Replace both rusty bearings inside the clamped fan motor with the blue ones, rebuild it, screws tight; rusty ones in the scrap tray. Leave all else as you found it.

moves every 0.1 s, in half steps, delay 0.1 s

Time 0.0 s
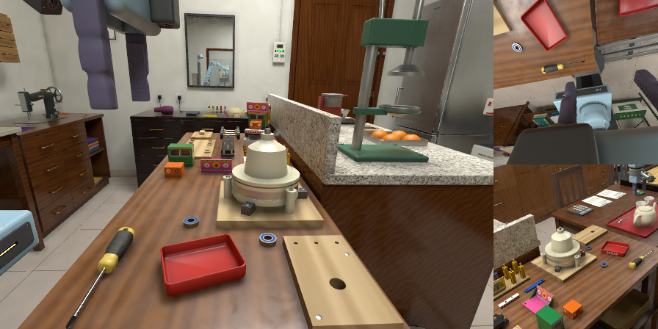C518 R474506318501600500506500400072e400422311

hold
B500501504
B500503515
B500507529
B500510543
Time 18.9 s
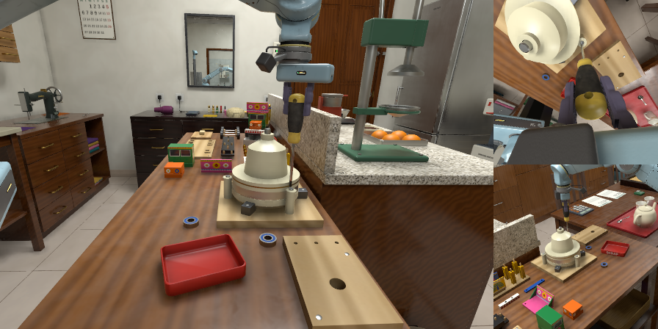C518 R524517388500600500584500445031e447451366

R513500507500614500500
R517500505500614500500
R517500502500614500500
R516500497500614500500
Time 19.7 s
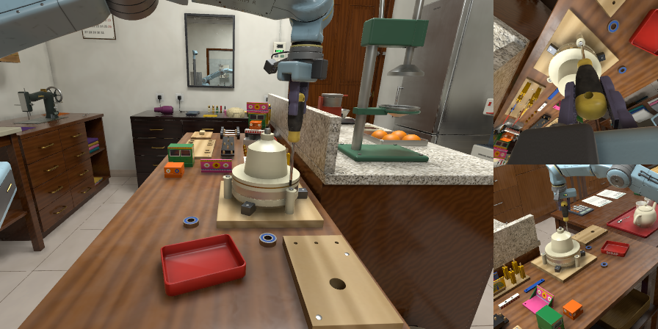C518 R531517389500600499435499424031e450463373

R507500487500614500500
R503500485500612500500
R499500483500614500500
R496498485500614500500
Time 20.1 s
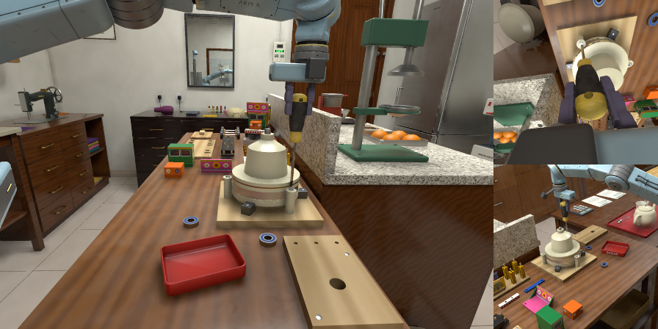C518 R532517385500600499400500508031e451466375

R493500485500614500500
R490500488500612500500e487502526
R488498489500604500500
R493500495500566500500
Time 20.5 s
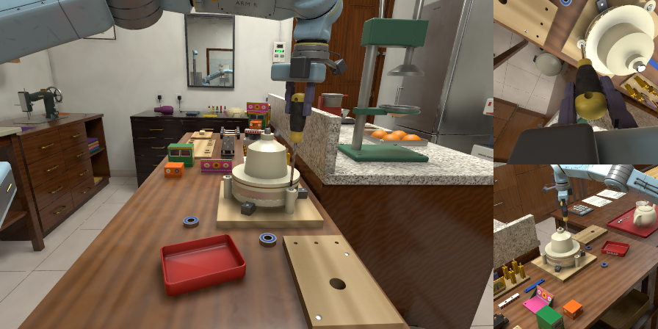C518 R531517382499600500433500574031e449466378

R497500497499524498500
hold
R500498500500500500500
hold
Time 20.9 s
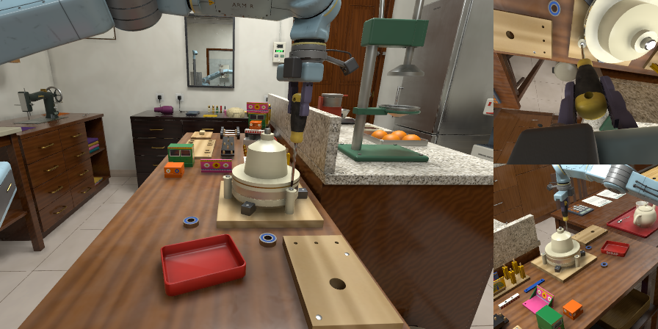C518 R530517382500600499457500590031e448466381

hold
R500510503
R501518504500492500500
R505516506501452502500
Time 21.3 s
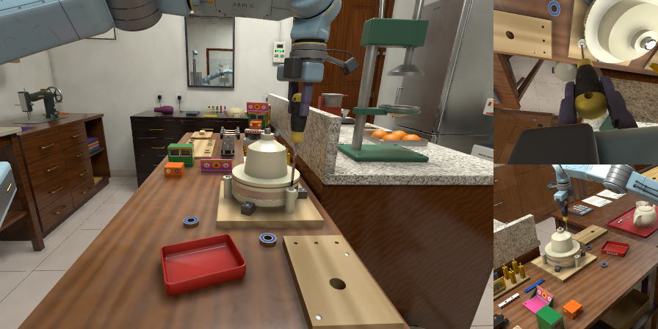C518 R530518382499600500457500590031e448467381

R509508505503410500500
R510508510503390503500
R509508514501386502500
R505508516501386502500
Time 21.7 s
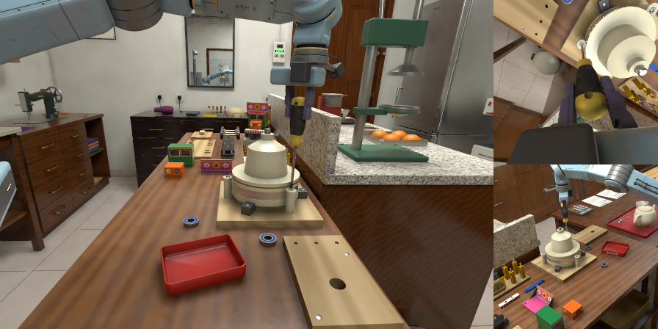C518 R531519383500600500416500555031e450466377

R501508517501386502500
R497508515500386503500
R493508516501384502500
R490508513500386503500
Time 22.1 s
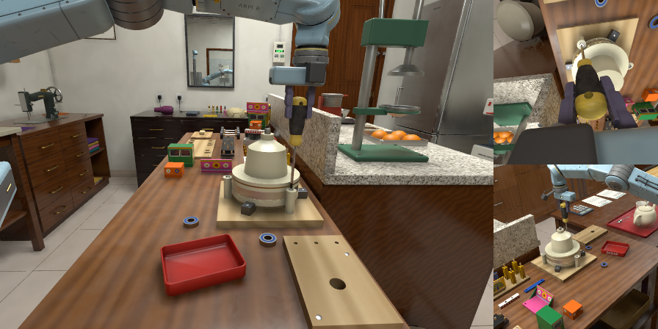C518 R532519387500600499407500463031e451464374

R486508511500386503500
R485508507500384503500
R483508504500386503500e492480496
R483508501498386504500
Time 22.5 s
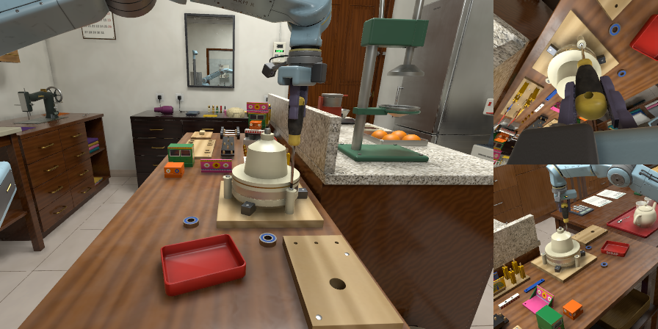C518 R530519389502600499456500410031e450461373

R480508498497386503500
R481508492497384503500
R484508490498384504500
R487508487498388504500
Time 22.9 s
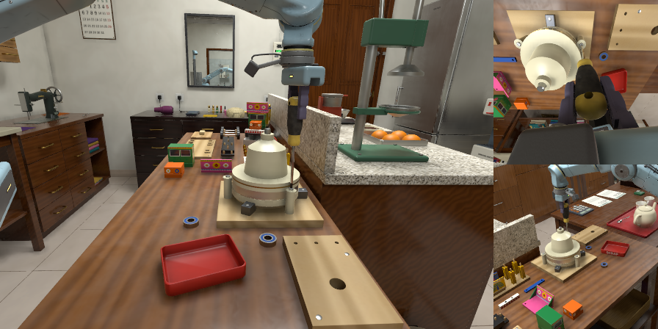C518 R526519389503600500539499408031e447454370

R489508483497388503500
R490508482498388501500
R495508481498390501500
R498508481498392501500
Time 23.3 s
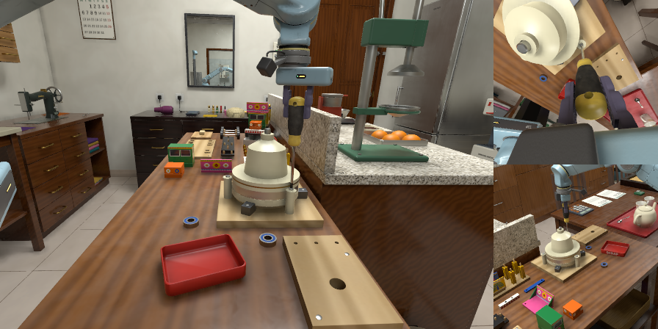C518 R524518387502600501594498466031e447450363

R502508483498392501500
R505508483498392501500
R504502486498418501500
R502492493498462501500
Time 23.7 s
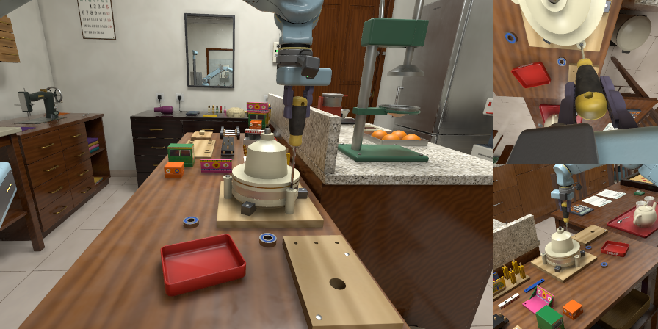C518 R524518384501600502590498545031e449449357

R500486500498512501500
R495490507497562500500
R494496512497594500500
R497500515500604500500
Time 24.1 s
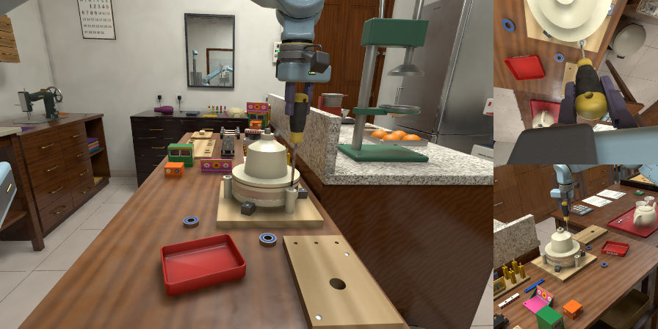C518 R524517383501600501592499540031e449449357

R500500516500608500500
R504500515500608500500
R507500515499606498500
R509500511497610500500
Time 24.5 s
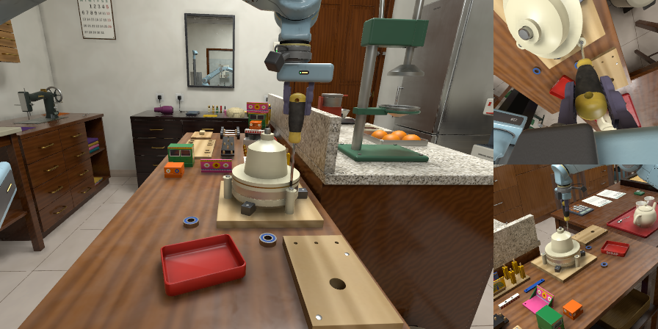C518 R525517387501600500589499454031e447451365

R510498510498612501500
R515500509500612500500
R515500506500612500500
R515500503500614500500
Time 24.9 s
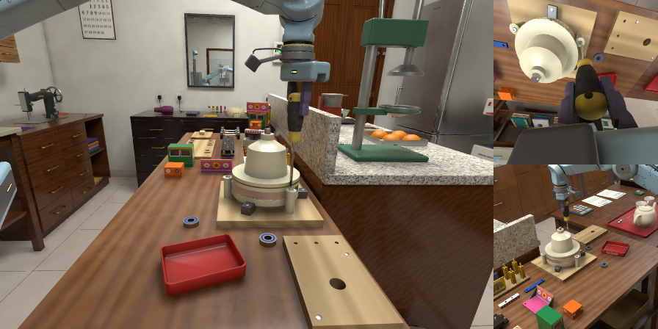C518 R527517389501600499536499407031e448455369

R514500499500612500500
R515500493498614501500
R514500491498614501500
R512500490500614500500e509528511
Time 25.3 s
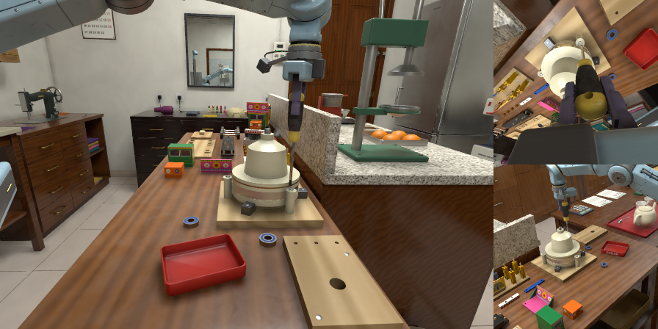C518 R530517388499600499443499418031e451463372

R508500488499612498500e505518509
R507500487499612498500e504512505
R505500483500614500500e502508506
R500500484500612500500e498504510
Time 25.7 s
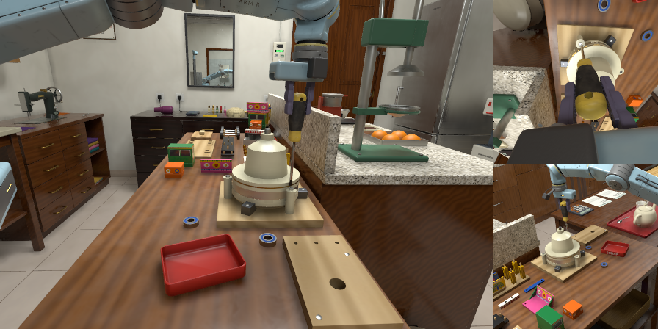C518 R532517386499600499403499477031e452466374

R496498485500614500500e493500513
R493500485500614500500
R490500485500614500500
R490500490500604500500
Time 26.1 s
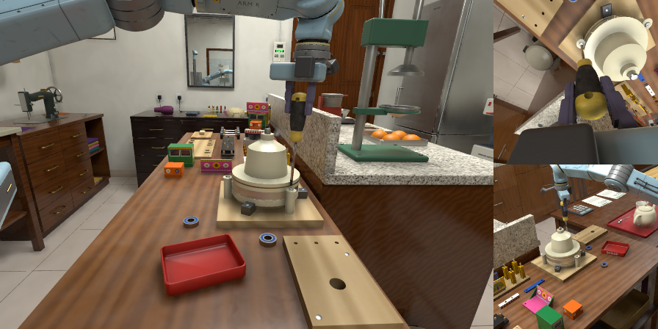C518 R531517383499600500425499567031e450466378

R493498495500566500500
hold
R499500498500504500500
hold
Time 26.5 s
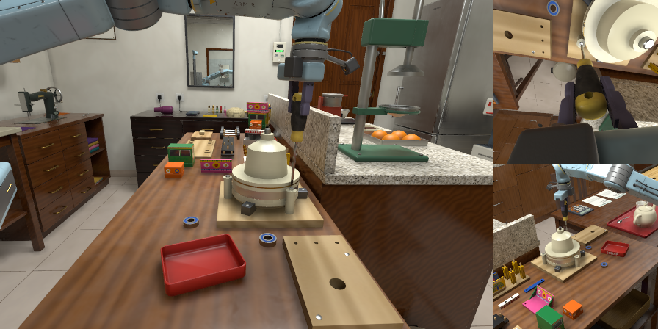C518 R530517382499600501457499590031e449466380

hold
R500508500
R501516502500492500500
R507516505500452500500
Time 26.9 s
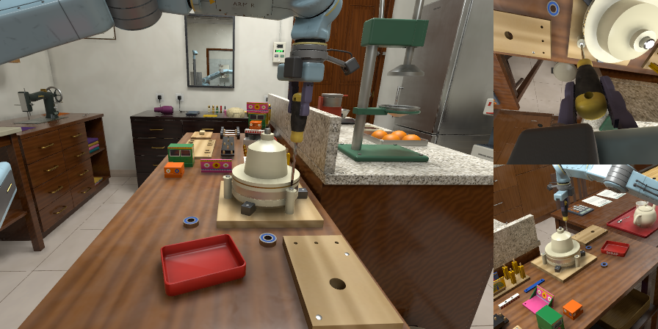C518 R530517381499600501457499590031e449466380

R511508507500410500500
R510506510500390500500
R509506514500388500500
R505506516500384500500
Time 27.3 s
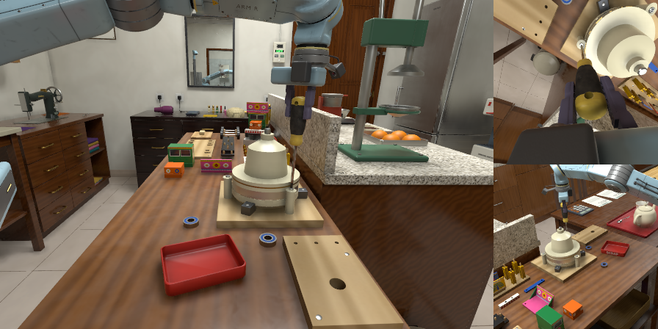C518 R531519383499600500417499555031e450466377

R503506516501386502500
R497506515501384502500
R494506515501386502500
R490506513500388503500
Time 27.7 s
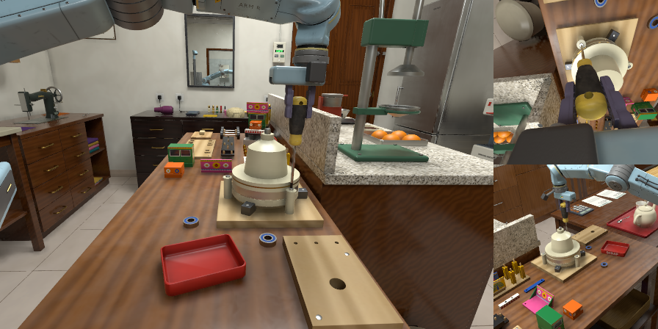C518 R532518387500600499407500464031e451465373

R488506510500386503500
R485506507500384503500
R484506503500386503500e490478498
R483506501500384503500e489476493
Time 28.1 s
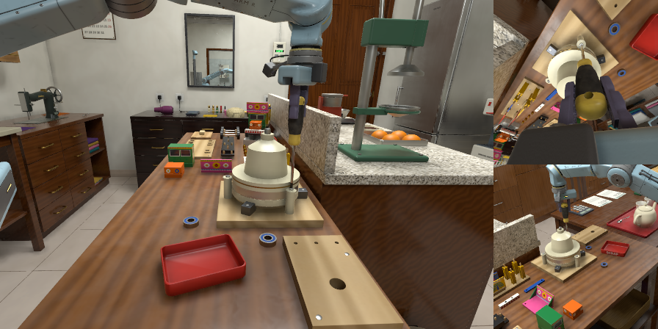C518 R530518389501600499456500410031e450461372

R483508498498386501500
R482508494498386501500
R484508490498386501500
R487508487497388503500
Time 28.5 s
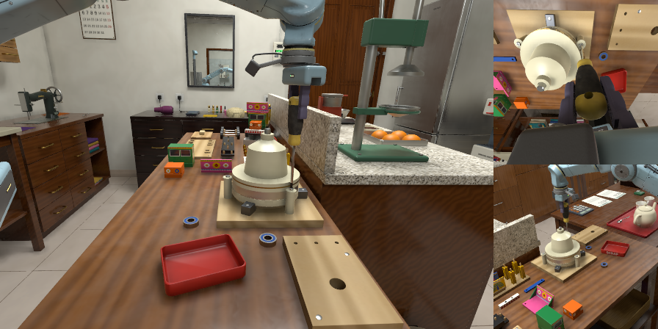C518 R526518389502600500548499412031e447453368

R490508485497388503500
R493508482498388501500
R496508483498392501500
R499508483498390501500
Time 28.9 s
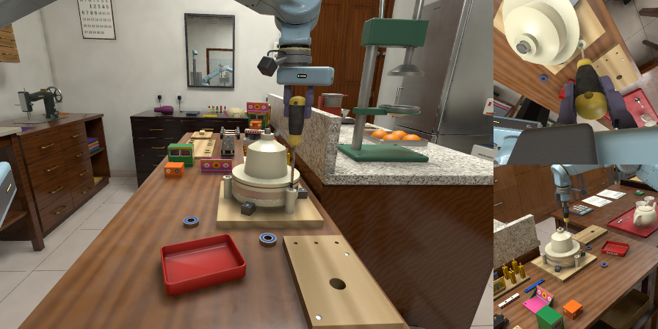C518 R524518386502600501597499476031e448450361

R502508483498394501500
R505508483498396501500
R504502486498418501500
R502492493500460500500
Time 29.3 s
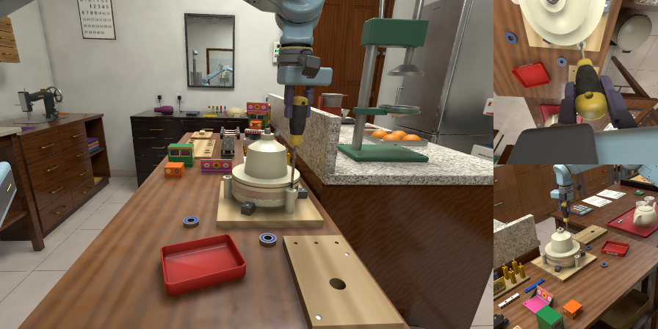C518 R525518384501600501590499544031e449450357

R499486498499512498500
R495488507497562500500
R496496514498594501500
R498500517500606500500
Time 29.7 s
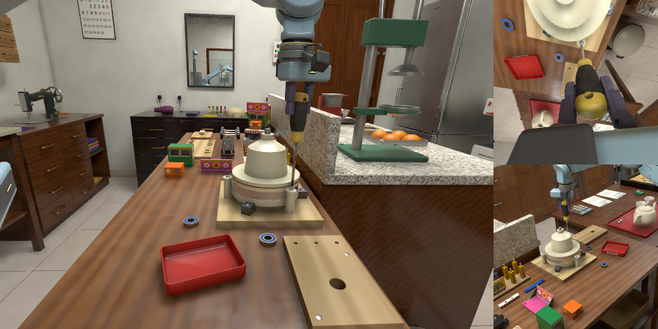C518 R524516384501600501595499532031e448449358

R500500513499608498500
R503498513499606498500
R507500515500610500500
R510500512500610500500
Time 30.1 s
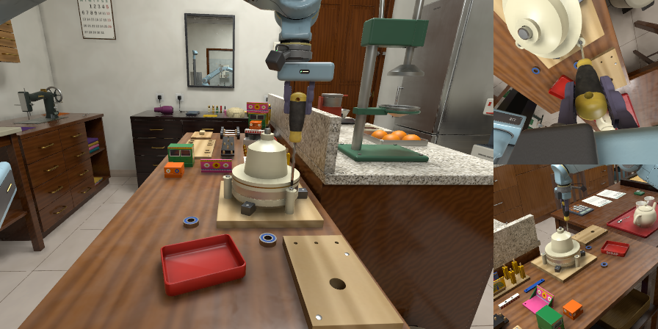C518 R525516387502600500593499463031e447450363

R510500510498612501500
R513500507498612501500
R515500506500612500500
R516500500500614500500
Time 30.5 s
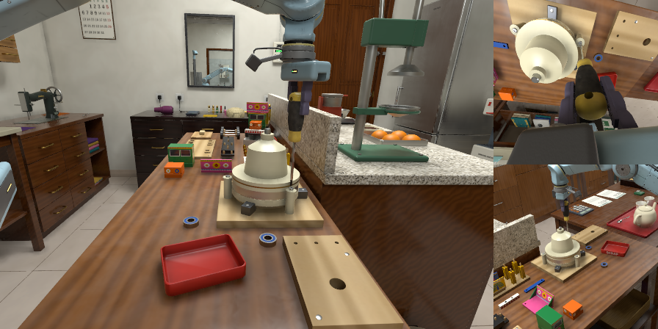C518 R527516389501600499525499403031e449457370

R514500499500614500500
R515500496500614500500
R514500491500614500500
R511500488498612501500
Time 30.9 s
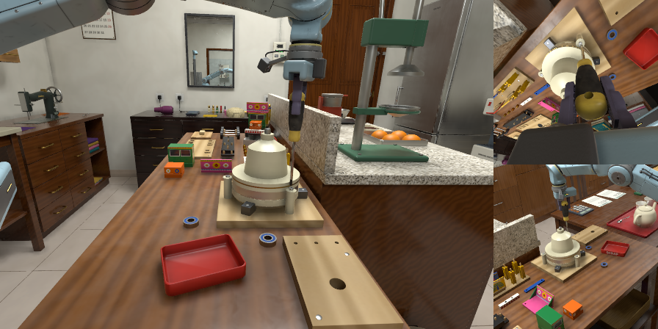C518 R530516388500600499443499418031e451463372

R508500488498612501500
R506500488500612500500e502514512
R501500486500612500500
R500500484499614498500
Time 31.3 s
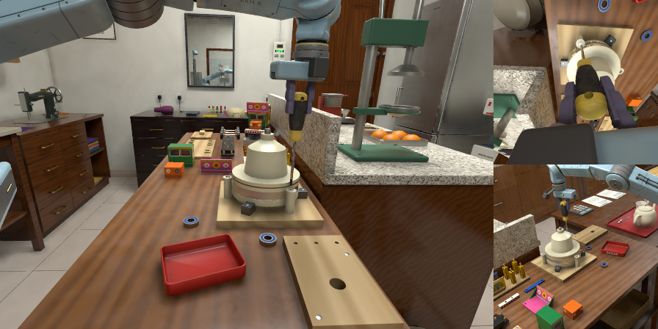C518 R532516386499600499401499488031e452466374

R496500483500612500500
R493498485500612500500
R491498486500612500500
R490500490500604500500
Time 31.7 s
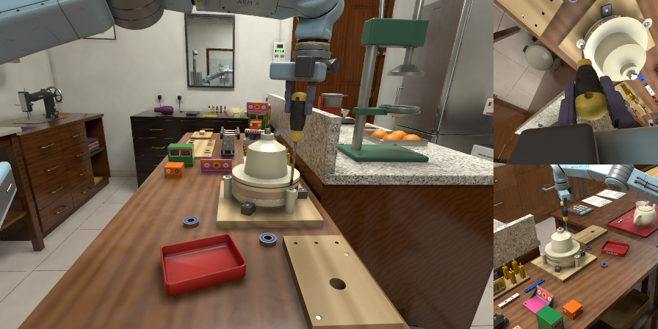C518 R531516382499600500426499567031e450465377

R493500495500564500500
R497500500500524500500
hold
hold
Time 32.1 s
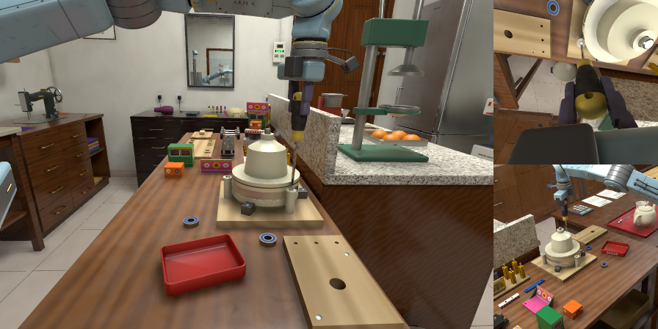C518 R530516382499600501457499590031e449465379

R499510498
R500518500500492500500
R504516505500454500500
R509508508500410500500
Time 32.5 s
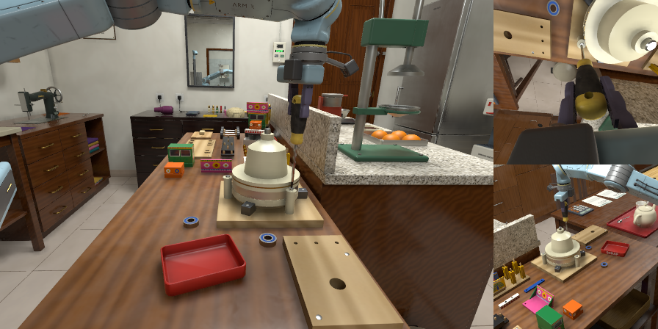C518 R530518382499600501452499588031e449466379

R510506510501390502500
R509506514501384502500
R504506515500386500500
R500506516500386500500
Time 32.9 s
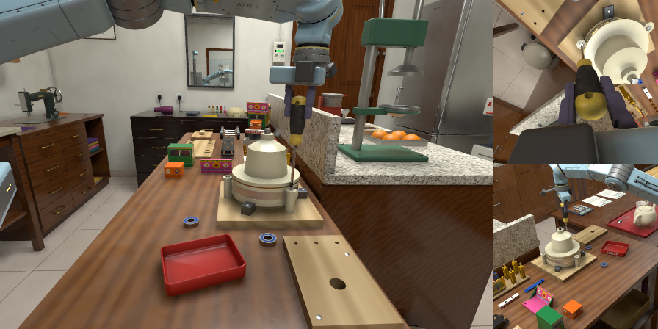C518 R532518384500600500403500526031e451465375

R497506515500384503500
R496506514500386503500
R492506512500388503500
R486506509500388503500e493486501
